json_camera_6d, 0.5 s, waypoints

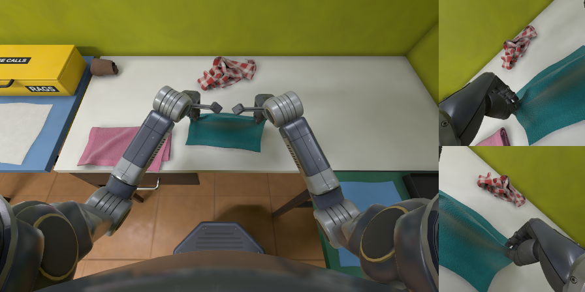R 134 -97 699, 0 44 90, 0 -90 44, 1, tips 15 35 125, 21 51 126, 1 51 126, -13 47 122, -28 49 109. L -83 -109 705, 1 43 90, -10 90 -43, 1, tips 15 -36 125, 21 -51 126, 2 -52 127, -13 -47 122, -28 -49 110. Base. Head 0 62. Camera 1439, 0 -47 -88
{"right": {"position": [0.134, -0.097, 0.699], "rotation": [-1.000, -0.002, 0.001, 0.002, -0.900, 0.436], "gripper": 0.001, "thumb": [0.015, 0.035, 0.125], "index": [0.021, 0.051, 0.126], "middle": [0.001, 0.051, 0.126], "ring": [-0.013, 0.047, 0.122], "little": [-0.028, 0.049, 0.109]}, "left": {"position": [-0.083, -0.109, 0.705], "rotation": [0.995, 0.088, -0.052, -0.102, 0.897, -0.430], "gripper": 0.001, "thumb": [0.015, -0.036, 0.125], "index": [0.021, -0.051, 0.126], "middle": [0.002, -0.052, 0.127], "ring": [-0.013, -0.047, 0.122], "little": [-0.028, -0.049, 0.110]}, "base": [0.000, 0.000, 0.000], "head": [-0.001, 1.083]}

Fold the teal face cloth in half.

{"right": {"position": [0.134, -0.126, 0.658], "rotation": [-0.999, 0.030, -0.016, -0.034, -0.900, 0.435], "gripper": 0.000, "thumb": [0.020, 0.072, 0.106], "index": [0.018, 0.029, 0.115], "middle": [0.005, 0.041, 0.120], "ring": [-0.013, 0.047, 0.122], "little": [-0.028, 0.049, 0.109]}, "left": {"position": [-0.084, -0.130, 0.661], "rotation": [0.997, 0.063, -0.034, -0.072, 0.899, -0.433], "gripper": 0.000, "thumb": [0.020, -0.073, 0.107], "index": [0.019, -0.028, 0.115], "middle": [0.005, -0.040, 0.120], "ring": [-0.013, -0.048, 0.122], "little": [-0.028, -0.049, 0.110]}, "base": [0.000, 0.000, 0.000], "head": [-0.001, 1.081]}
